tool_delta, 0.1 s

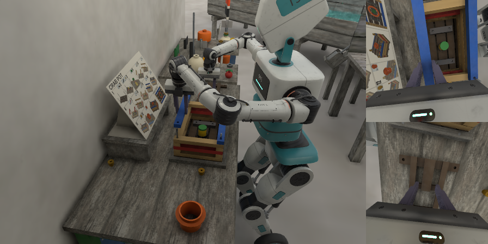R 150 823 1464, 0 100 0, -99 0 17, 56. L -10 689 1060, 4 99 16, 98 -1 -18, 31. Base. Camera 900, 0 58 81, 100 1 0

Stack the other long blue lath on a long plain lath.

R500500500 L501498505501501501486 B500500500
